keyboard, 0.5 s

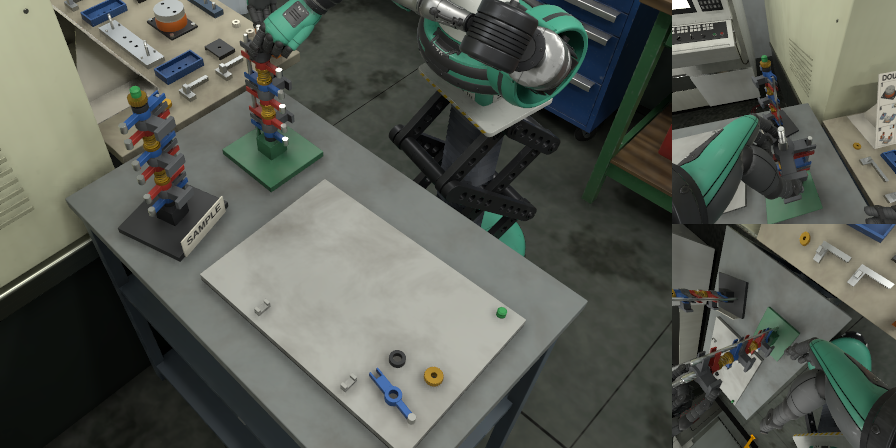R -141 833 1261, 51 17 -84, -42 90 -8, 96, tips 15 -12 123, 21 106 124, 4 106 125, -13 107 122, -28 104 102. L -143 786 1097, -39 86 35, 65 -1 76, 44, tips 15 -6 124, 14 -85 125, 6 -45 63, -10 -43 56, -22 -42 50. Base. Camera 1079, -1 77 63, 100 1 0

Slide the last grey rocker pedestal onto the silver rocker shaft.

L> f4 x15 thumb -1 11 2 index -2 -10 2
